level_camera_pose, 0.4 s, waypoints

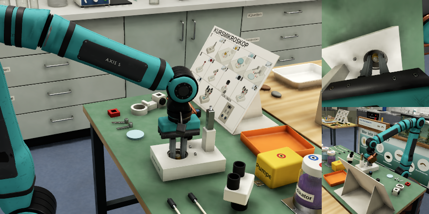R 59 645 1032, 0 100 0, -97 0 -24, 18. Camera 685, 1 43 90, 100 -1 0
R515661508500600500403500476018

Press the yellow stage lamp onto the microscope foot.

R515662508500600500409500458000
